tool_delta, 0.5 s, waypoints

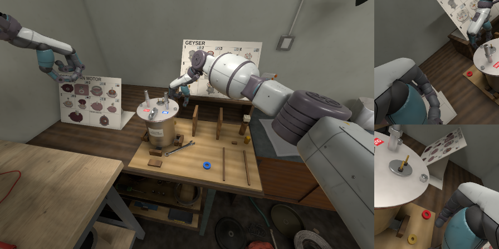R -45 407 680, -1 100 -1, -93 0 35, 26, tips 21 25 153, 22 89 155, 8 54 93. L -413 204 491, 0 100 0, -37 0 -93, 0, tips 24 -47 133, 28 -64 135, 9 -55 85. Base. Head 11 40. Camera 575, 0 64 77, 100 0 0

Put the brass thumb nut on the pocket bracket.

R499500593500499500498t500502500i500500500m500500500 L500500500t501498499i500501500m500500500
